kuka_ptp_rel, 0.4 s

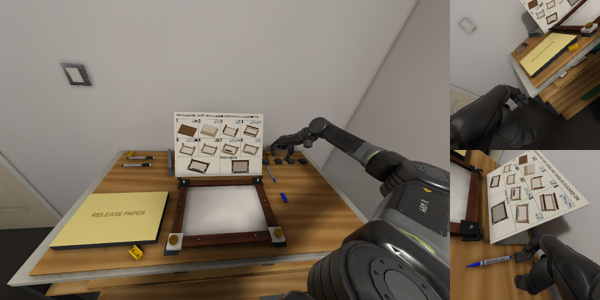R joints 101 97 -95 74 115 -58 -49, 398 -656 107, 7 -6 -100, 96 29 5, 40, tips 15 19 125, 24 74 126, 6 74 125, -10 40 66, -22 39 60. L joints 96 88 -85 116 99 -58 -11, 420 349 136, 0 0 -100, -79 61 0, 51, tips 15 -13 124, 24 -80 126, 6 -80 126, -10 -40 66, -21 -39 60. Torso joints 229. Base. Head -38 30. Camera 114 -57 534, 63 -53 -57, -61 -79 6

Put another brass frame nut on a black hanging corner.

R: PTP_REL {A1 -3.76, A2 -11.79, A3 -2.17, A4 -24.99, A5 13.65, A6 -1.03, A7 -18.90}
R: GRIP(40.0)
